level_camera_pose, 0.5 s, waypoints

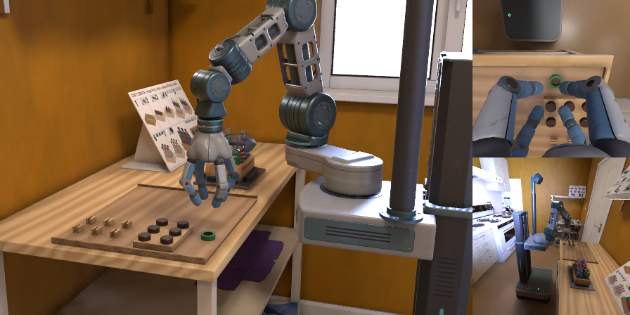R -56 423 1289, 0 100 0, -88 0 -48, 44, tips 0 -31 157, 31 0 157, 0 31 158, -31 0 157. Base. Camera 1331, 0 25 97, 100 -1 0
R486606572500600500412500452044t500500500i500500500m500500500r500500500 B500500500

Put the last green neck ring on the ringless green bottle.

R485609569500600500412500452044t500501500i499500500
